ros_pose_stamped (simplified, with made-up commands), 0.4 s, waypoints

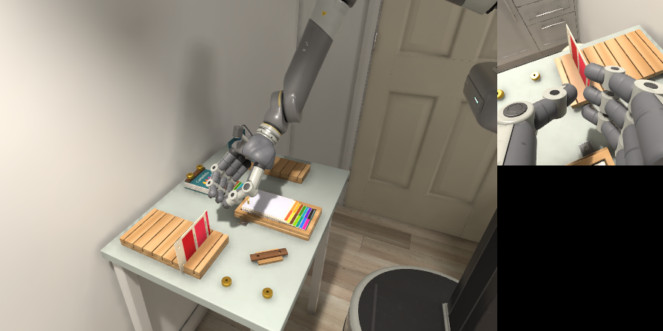R 655 316 121, 31 73 -61, 88 -46 -12, 7, tips 0 -16 175, 30 14 178, 0 14 178, -30 14 178. Base. Camera 369 869 599, 32 -79 -53, -93 -37 -1
pose: {position: {x: 0.6553, y: 0.3156, z: 0.1211}, orientation: {x: -0.781, y: -0.440, z: -0.350, w: 0.272}}
gripper: {position: 0.0068}
thumb: {thumb_x: 0.0000, thumb_y: -0.0158, thumb_z: 0.1755}
index: {index_x: 0.0303, index_y: 0.0136, index_z: 0.1777}
middle: {middle_x: 0.0000, middle_y: 0.0143, middle_z: 0.1779}
ring: {ring_x: -0.0303, ring_y: 0.0137, ring_z: 0.1777}
base: {forward: 0.0000, left: 0.0000, turn_left: 0.000}

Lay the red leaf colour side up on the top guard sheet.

pose: {position: {x: 0.6882, y: 0.3506, z: 0.1213}, orientation: {x: -0.708, y: -0.584, z: -0.357, w: 0.173}}
gripper: {position: 0.0074}
thumb: {thumb_x: 0.0000, thumb_y: -0.0161, thumb_z: 0.1756}
index: {index_x: 0.0303, index_y: 0.0138, index_z: 0.1777}
middle: {middle_x: 0.0000, middle_y: 0.0149, middle_z: 0.1777}
ring: {ring_x: -0.0303, ring_y: 0.0133, ring_z: 0.1777}
